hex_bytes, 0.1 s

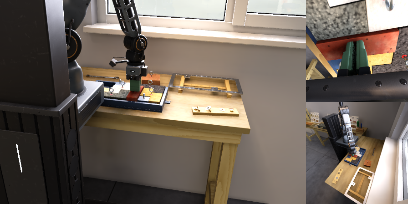R -56 435 1099, 1 100 0, 17 0 99, 4. Base. Camera 497, 2 41 91, 100 -4 0

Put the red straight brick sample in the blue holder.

80080081D800800800FFF800800800
